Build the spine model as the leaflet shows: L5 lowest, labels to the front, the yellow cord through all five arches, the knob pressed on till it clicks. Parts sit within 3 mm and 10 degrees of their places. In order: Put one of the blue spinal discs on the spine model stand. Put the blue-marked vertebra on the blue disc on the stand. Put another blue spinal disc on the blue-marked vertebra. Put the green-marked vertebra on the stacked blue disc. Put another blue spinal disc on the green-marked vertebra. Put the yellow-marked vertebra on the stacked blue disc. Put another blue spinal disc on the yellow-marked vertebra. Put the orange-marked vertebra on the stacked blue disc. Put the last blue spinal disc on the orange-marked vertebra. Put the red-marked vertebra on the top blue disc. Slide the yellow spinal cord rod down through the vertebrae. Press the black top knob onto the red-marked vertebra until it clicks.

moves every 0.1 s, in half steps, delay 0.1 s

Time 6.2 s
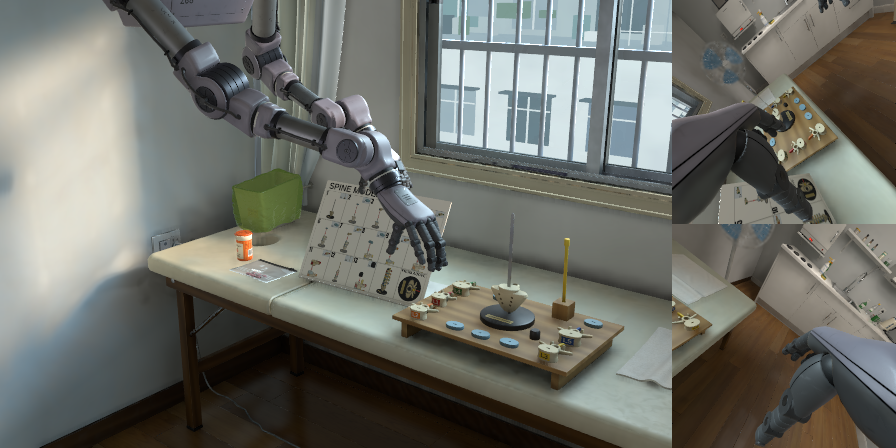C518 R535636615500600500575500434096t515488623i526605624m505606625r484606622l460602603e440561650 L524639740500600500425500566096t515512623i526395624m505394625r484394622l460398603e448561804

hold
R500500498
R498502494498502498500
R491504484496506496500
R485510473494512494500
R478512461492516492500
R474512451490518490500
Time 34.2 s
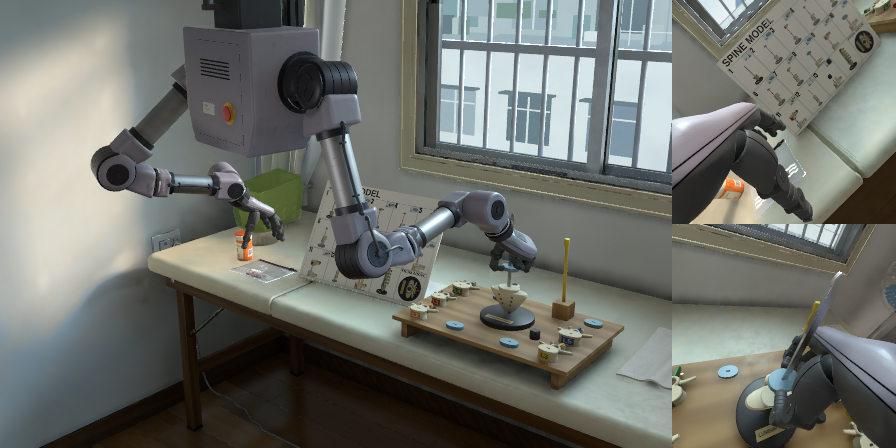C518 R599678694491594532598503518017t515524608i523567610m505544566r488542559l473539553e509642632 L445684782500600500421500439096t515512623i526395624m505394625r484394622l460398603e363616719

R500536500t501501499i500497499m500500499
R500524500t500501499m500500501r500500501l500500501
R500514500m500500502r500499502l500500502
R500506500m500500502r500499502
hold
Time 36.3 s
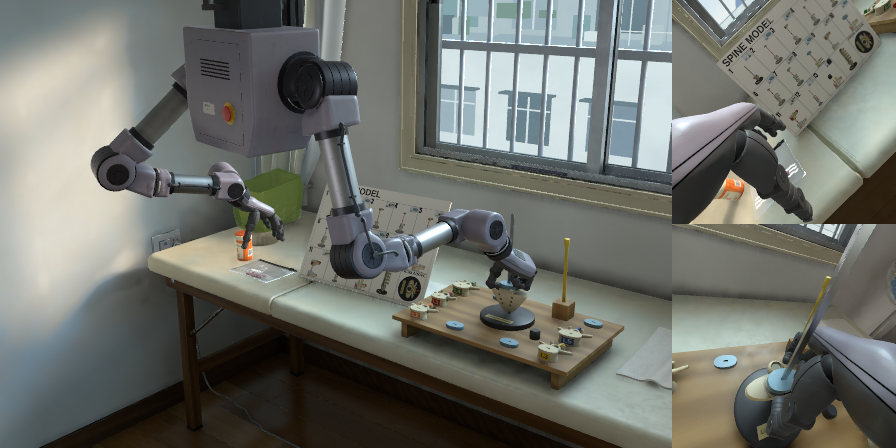C518 R599686693491594532598503518030t515516608i524577610m505543574r489540566l473538560e508642632 L445684782500600500421500439096t515512623i526395624m505394625r484394622l460398603e363616719

R510486471
R513486463
R515484459
R513486461
R513488465
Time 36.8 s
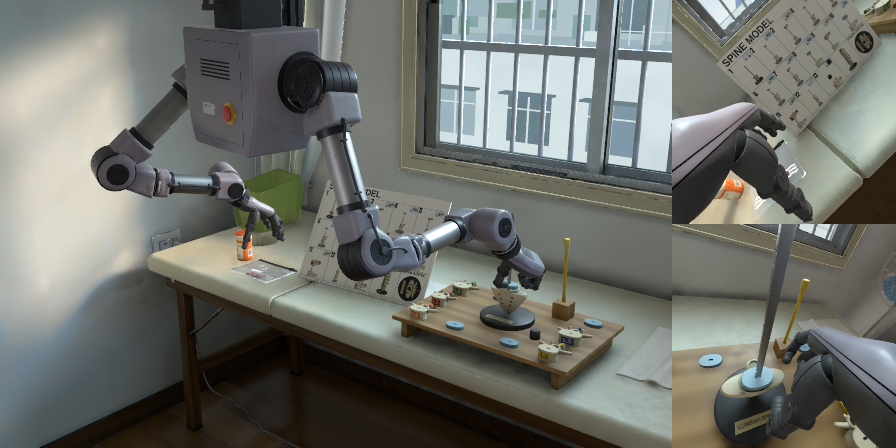C518 R602682683491594532598503518030t515516608i524577610m505543574r489540566l473538560e512637620 L445684782500600500421500439096t515512623i526395624m505394625r484394622l460398603e363616719

R508492475
hold
hold
R500500502
hold
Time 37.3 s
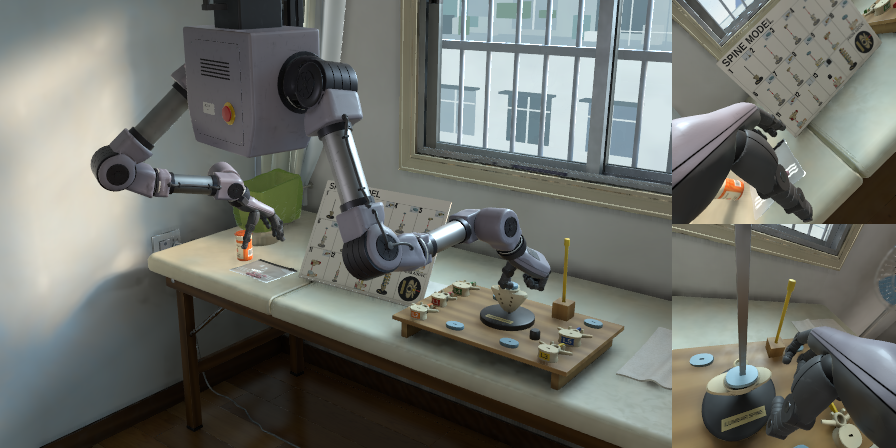C518 R603681680491594532598503518030t515516608i524577610m505543574r489540566l473538560e514635616 L445684782500600500421500439096t515512623i526395624m505394625r484394622l460398603e363616719

Rt500500501i500501501m500500501
Rt500496507i500507509m500501512
Rt500487514i501517515m500515535
Rt500477513i502522512m500537546
Rt500478506i501516504m500557535
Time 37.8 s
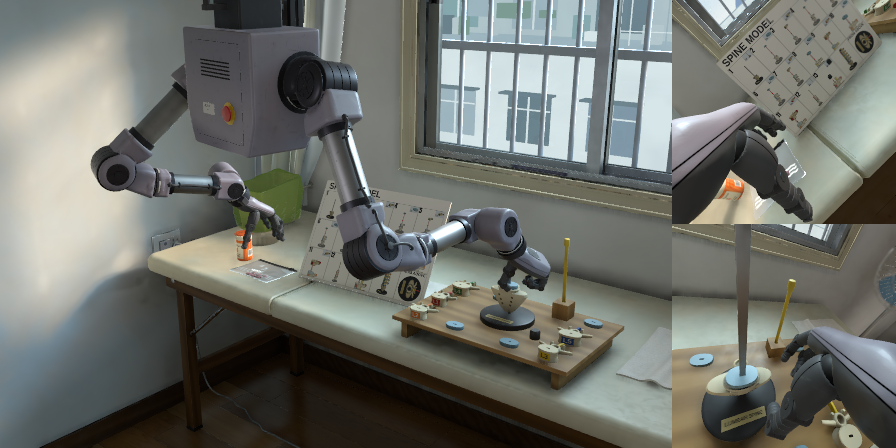C518 R603681680491594532598503518060t515502622i525596625m505558611r489540566l473538560e514635616 L445684782500600500421500439096t515512623i526395624m505394625r484394622l460398603e363616719

Rt500486501i501507500m500546515
Ri500504499m500527502
Ri500503499
hold
Ri500501500
R502500498t500506501i499494501m500499499
